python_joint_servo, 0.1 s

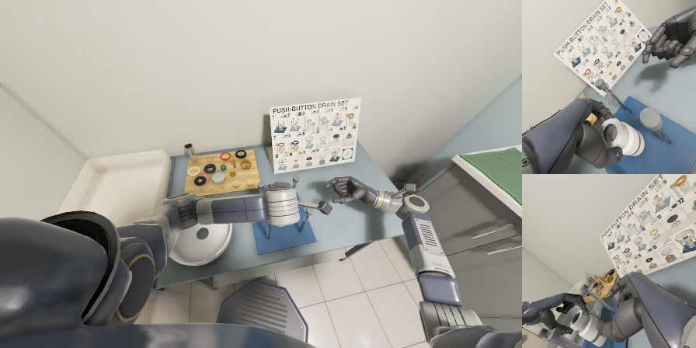R joints 57 38 -63 62 118 -82 -11, 477 -150 150, -42 90 -14, 90 43 0, 28, tips 15 17 124, 15 76 125, 7 44 74, -10 40 66, -22 39 59. L joints 16 44 -81 113 8 -108 77, 400 10 130, 0 0 -100, -99 -10 0, 50, tips 15 -15 125, 24 -80 126, 6 -80 125, -10 -40 65, -21 -39 59. Torso joints 629. Base. Head 13 52. Camera 107 16 664, 60 14 -79, 23 -97 0
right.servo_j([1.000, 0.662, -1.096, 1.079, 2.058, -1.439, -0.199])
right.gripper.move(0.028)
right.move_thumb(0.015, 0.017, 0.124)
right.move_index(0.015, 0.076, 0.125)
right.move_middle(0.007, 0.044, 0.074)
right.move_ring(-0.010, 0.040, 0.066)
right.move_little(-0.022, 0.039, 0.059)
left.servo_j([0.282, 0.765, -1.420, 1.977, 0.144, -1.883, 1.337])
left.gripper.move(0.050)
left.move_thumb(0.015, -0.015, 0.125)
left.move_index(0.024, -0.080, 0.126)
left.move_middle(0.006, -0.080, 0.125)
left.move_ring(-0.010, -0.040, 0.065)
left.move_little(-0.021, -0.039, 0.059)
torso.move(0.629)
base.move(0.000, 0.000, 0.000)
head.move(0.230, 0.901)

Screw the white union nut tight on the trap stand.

right.servo_j([1.000, 0.662, -1.096, 1.079, 2.057, -1.437, -0.198])
right.gripper.move(0.027)
right.move_thumb(0.015, 0.017, 0.125)
left.servo_j([0.380, 0.774, -1.468, 2.014, 0.194, -1.766, 1.200])
left.gripper.move(0.034)
left.move_thumb(0.016, -0.032, 0.122)
left.move_index(0.023, -0.072, 0.125)
left.move_middle(0.006, -0.070, 0.123)
left.move_ring(-0.010, -0.040, 0.062)
left.move_little(-0.021, -0.039, 0.057)
